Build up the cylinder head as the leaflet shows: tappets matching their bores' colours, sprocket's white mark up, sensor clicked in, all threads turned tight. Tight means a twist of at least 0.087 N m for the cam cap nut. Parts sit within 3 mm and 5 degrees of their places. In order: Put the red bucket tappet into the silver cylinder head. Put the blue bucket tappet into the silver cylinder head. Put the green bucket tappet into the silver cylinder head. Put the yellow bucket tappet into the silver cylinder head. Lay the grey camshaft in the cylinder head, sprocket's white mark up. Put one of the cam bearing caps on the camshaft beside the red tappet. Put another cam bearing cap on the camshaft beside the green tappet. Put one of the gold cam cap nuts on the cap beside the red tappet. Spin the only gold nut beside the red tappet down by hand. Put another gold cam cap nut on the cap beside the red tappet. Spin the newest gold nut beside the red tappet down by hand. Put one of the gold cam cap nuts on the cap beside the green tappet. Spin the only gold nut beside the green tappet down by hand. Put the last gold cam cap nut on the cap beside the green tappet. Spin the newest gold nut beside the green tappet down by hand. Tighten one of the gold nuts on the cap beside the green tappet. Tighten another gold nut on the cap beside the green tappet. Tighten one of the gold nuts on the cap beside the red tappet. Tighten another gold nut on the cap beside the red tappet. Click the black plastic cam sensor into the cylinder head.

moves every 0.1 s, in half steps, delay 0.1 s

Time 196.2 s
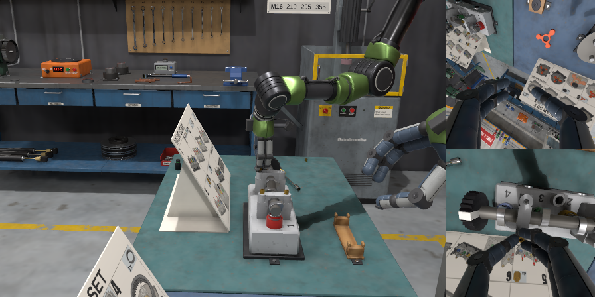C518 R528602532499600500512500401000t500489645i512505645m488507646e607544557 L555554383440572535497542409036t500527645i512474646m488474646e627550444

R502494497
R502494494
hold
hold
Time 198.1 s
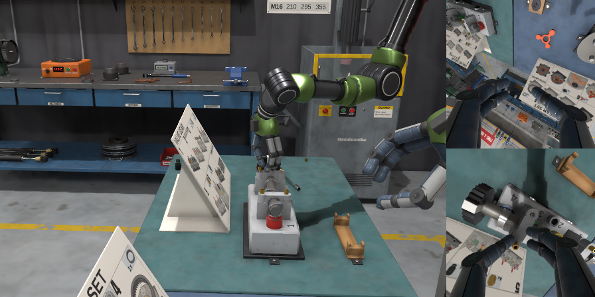C518 R530602532506600493560490421018t500482646i512517647m488517646e614548561 L555554383440572536497542409036t500527645i512474646m488474646e627550444

R477498481499386502500
R495498469499384502500
R520498470499384502500
R537498483498392503500
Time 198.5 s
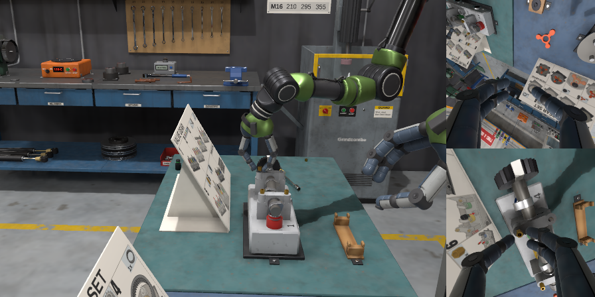C518 R527602529510600499597490478018t500482646i512517647m488517646e616549563 L555554383440572535497542409036t500527645i512474646m488474646e627550444

R533498502498424503500
R517498517499468502500
R499500519498526499500
R487500510498574499500
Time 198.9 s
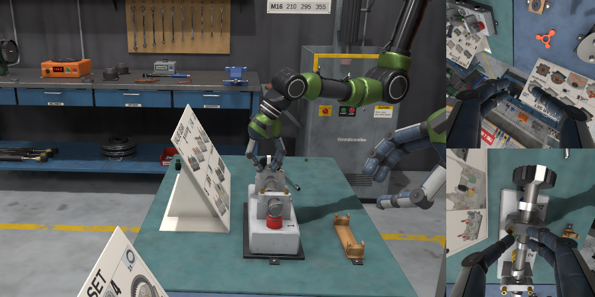C518 R531602529508600502598492518018t500482646i512517647m488517646e622551567 L555554383440572535497542409036t500527645i512474646m488474646e627550444

R487500508500604500500
R490500513502616501500
R500500513502618501500
R510500510500618500500
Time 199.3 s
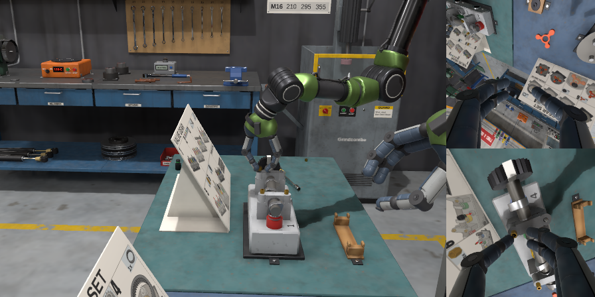C518 R529602529508600496592491461020t500480646i512517647m488517646e618550564 L555554383440572536497542409036t500527645i512474646m488474646e627550444

R514500498501618498500t500503499
R517498490501612498500t500505499
R520498493503578500500
R522498501503534500500t500507498
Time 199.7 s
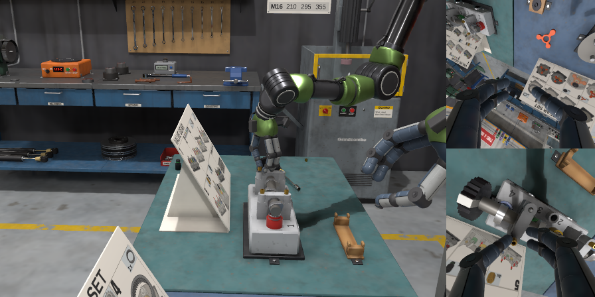C518 R530602530504600491546490412022t500478647i512517647m488517646e613547560 L555554384440572535497542409036t500527645i512474646m488474646e627550444

R507498518501474498500t500507498
R487498528500428500500
R469500522500398500500t500499500
R465498504499388502500
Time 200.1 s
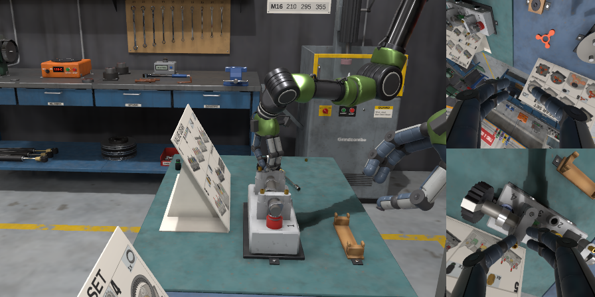C518 R530602532506600493561491421015t500485645i512517647m488517646e614548561 L555554383440572536497542409036t500527645i512474646m488474646e627550444

R476498482499386502500t500497501
R495498469500386503500
R520498470500384503500
R537498480499390502500
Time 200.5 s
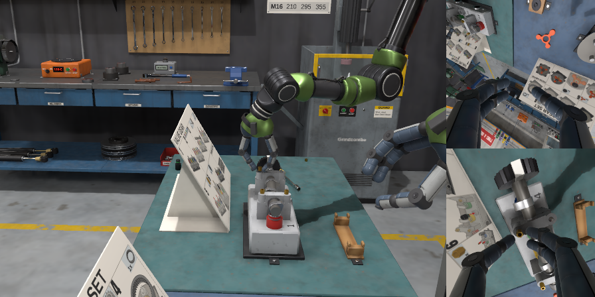C518 R527602529509600498597491478018t500482645i512517647m488517646e616549564 L555554383440572535497542409036t500527645i512474646m488474646e627550444

R532498504499424502500
R517498520499468502500
R497500520499528502500
R489500512498574499500
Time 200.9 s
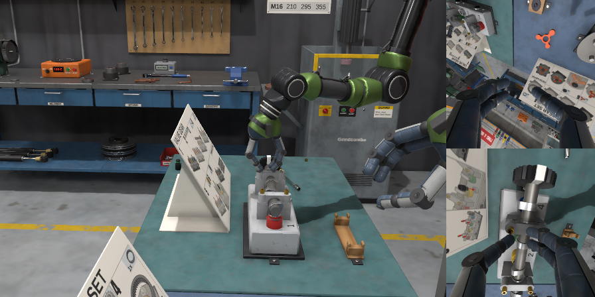C518 R531602529508600502598492518018t500482646i512517647m488517646e622551567 L555554383440572535497542409036t500527645i512474646m488474646e627550444

R487500508501604498500
R492500511501614498500
R502500511502618501500t500502499
R510500507502618501500
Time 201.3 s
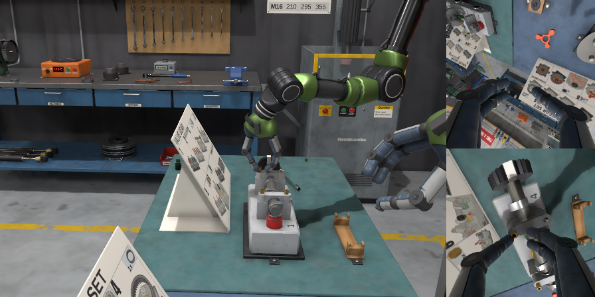C518 R529602529509600496592490461020t500480646i512517647m488517646e618549564 L555554383440572536497542409036t500527645i512474646m488474646e627550444

R514498498502618501500t500504499
R516498492501612498500
R520498493501580498500t500507498
R524498501t500508498
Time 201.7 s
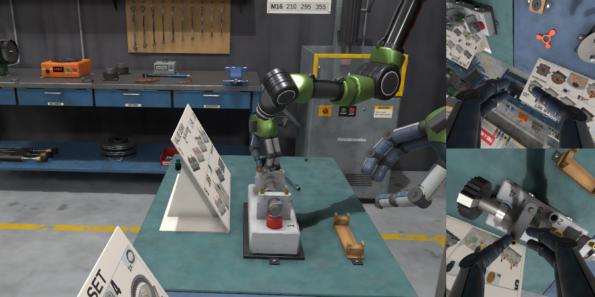C518 R530602530504600491547491412023t500478646i512517647m488517646e613547560 L555554384440572535497542409036t500527645i512474646m488474646e627550444

R519498504t500508498
hold
Rt500499500
Rt500497501
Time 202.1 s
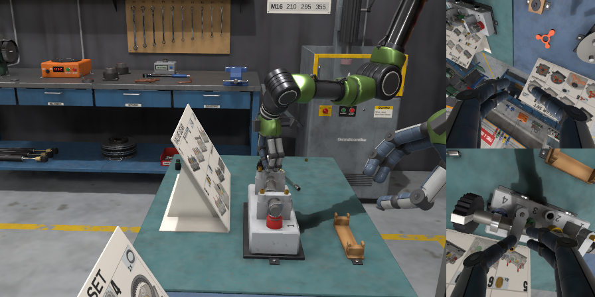C518 R533602529503600491537491408015t500486645i512517647m488517646e613547560 L555554383440572535497542409036t500527645i512474646m488474646e627550444

hold
R501498506500494500500
R491498516500462500500t500499500
R478500523500424500500
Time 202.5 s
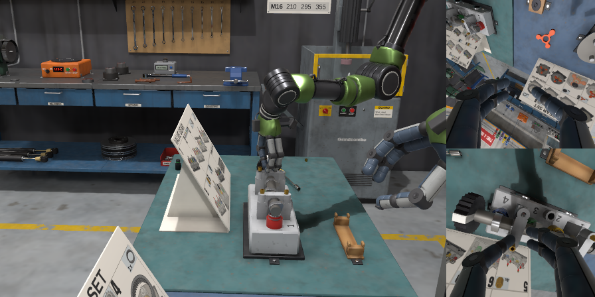C518 R533602530504600492539491408017t500483645i512517647m488517646e613547560 L555554383440572535497542409036t500527645i512474646m488474646e627550444

R467500518499398502500
R464498501500388503500
R479498482500386503500
R495498469500384503500
